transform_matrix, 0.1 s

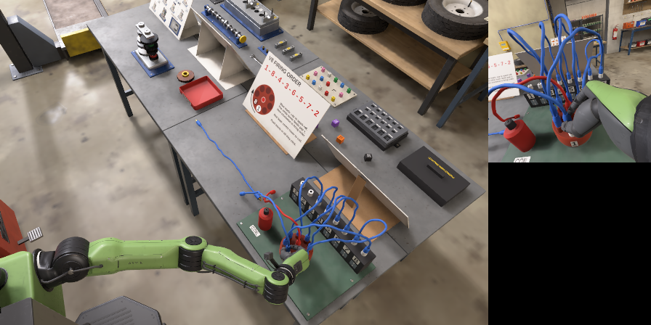R -102 -792 982, 68 -9 -73, -14 -99 -1, 4, tips 16 34 124, 17 59 126, 7 45 63, -11 44 55. Base. Camera -458 -469 2113, 53 -24 -81, -40 -92 0
matrix: 0.724 -0.136 0.676 -0.102 -0.103 -0.991 -0.089 -0.792 0.682 -0.005 -0.731 0.982; gripper: 0.004; thumb: 0.016 0.034 0.124; index: 0.017 0.059 0.126; middle: 0.007 0.045 0.063; ring: -0.011 0.044 0.055
base: 0.000 0.000 0.000

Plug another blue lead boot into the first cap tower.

matrix: 0.723 -0.135 0.678 -0.102 -0.103 -0.991 -0.088 -0.792 0.684 -0.006 -0.730 0.978; gripper: 0.000; thumb: 0.019 0.054 0.117; index: 0.019 0.040 0.117
